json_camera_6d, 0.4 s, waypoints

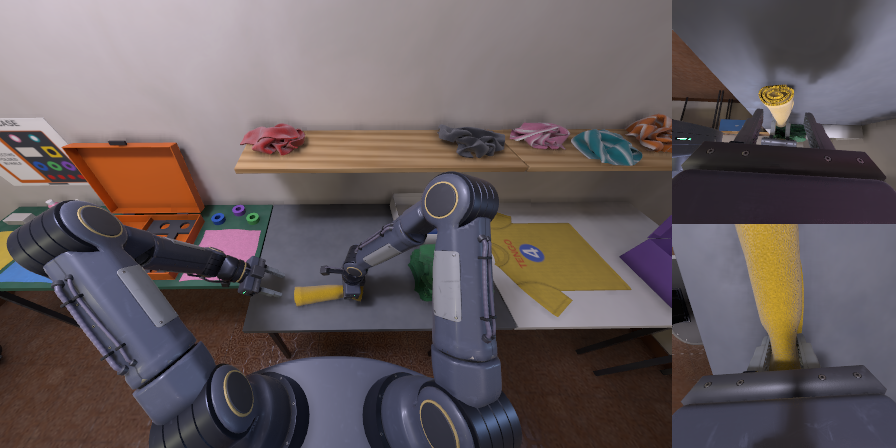R 36 237 794, -11 61 78, -5 -79 61, 35. L -190 202 749, 75 42 51, 0 -77 64, 58. Base. Head 0 48. Camera 774, 0 -67 -74
{"right": {"position": [0.036, 0.237, 0.794], "rotation": [-0.992, -0.031, -0.119, -0.048, -0.791, 0.610], "gripper": 0.035}, "left": {"position": [-0.190, 0.202, 0.749], "rotation": [-0.664, 0.476, 0.577, -0.001, -0.772, 0.635], "gripper": 0.058}, "base": [0.000, 0.000, 0.000], "head": [0.002, 0.837]}

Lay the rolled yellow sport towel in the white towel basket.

{"right": {"position": [0.036, 0.237, 0.795], "rotation": [-0.992, -0.031, -0.118, -0.048, -0.791, 0.610], "gripper": 0.034}, "left": {"position": [-0.184, 0.198, 0.745], "rotation": [-0.507, -0.170, 0.845, 0.466, -0.879, 0.103], "gripper": 0.065}, "base": [0.000, 0.000, 0.000], "head": [0.005, 0.836]}
